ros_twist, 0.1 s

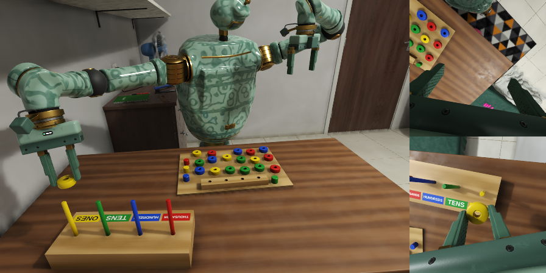R 457 -668 192, 26 0 -97, -12 -99 -3, 35. L 381 167 326, 1 0 -100, 0 100 0, 110. Camera 996 -588 477, -81 42 -42, 48 87 -5

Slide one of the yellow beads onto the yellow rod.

right_twist: {linear: {x: 0.004, y: -0.024, z: 0.000}, angular: {x: -0.05, y: 0.07, z: -0.05}}
right_gripper: {position: 0.000}
left_twist: {linear: {x: 0.000, y: 0.000, z: 0.000}, angular: {x: 0.00, y: 0.00, z: 0.00}}
left_gripper: {position: 0.110}
